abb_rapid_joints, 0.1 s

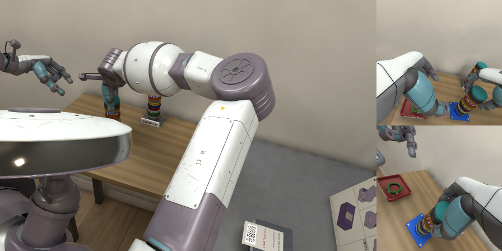R joints 153 -3 -108 92 86 -47 59, 651 363 166, -1 0 -100, 72 70 0, 49, tips 21 22 153, 30 91 154, 5 92 154. L joints -24 68 80 126 88 -57 65, 566 509 231, 36 -61 -71, -84 -54 4, 44, tips 22 -14 153, 21 -102 155, 8 -54 92. Torso joints 292. Camera 16 -301 792, 71 36 -61, 53 -84 12
T_ROB_R: MoveAbsJ [153.2,-2.6,-108.0,92.4,85.9,-47.2,58.9], vmax, fine, tool0;
T_ROB_R: g_MoveTo 49.1;
T_ROB_R: Set_thumb [21.5,22.0,153.2];
T_ROB_R: Set_index [30.2,91.4,154.4];
T_ROB_R: Set_middle [5.2,91.6,154.1];
T_ROB_L: MoveAbsJ [-24.1,68.3,79.5,125.9,87.9,-57.2,65.4], vmax, fine, tool0;
T_ROB_L: g_MoveTo 43.5;
T_ROB_L: Set_thumb [21.9,-14.2,153.2];
T_ROB_L: Set_index [21.2,-102.2,154.9];
T_ROB_L: Set_middle [8.4,-54.1,92.4];
Set_torso [292.0];

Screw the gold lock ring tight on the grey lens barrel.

T_ROB_R: MoveAbsJ [150.0,-5.5,-103.2,91.8,76.7,-65.4,82.1], vmax, fine, tool0;
T_ROB_R: g_MoveTo 34.6;
T_ROB_R: Set_thumb [23.6,47.4,148.1];
T_ROB_R: Set_index [29.4,74.7,150.7];
T_ROB_R: Set_middle [5.7,83.6,152.5];
T_ROB_L: g_MoveTo 43.7;
T_ROB_L: Set_thumb [21.4,-14.3,153.2];
T_ROB_L: Set_index [21.2,-102.0,154.9];
T_ROB_L: Set_middle [8.4,-54.5,92.1];
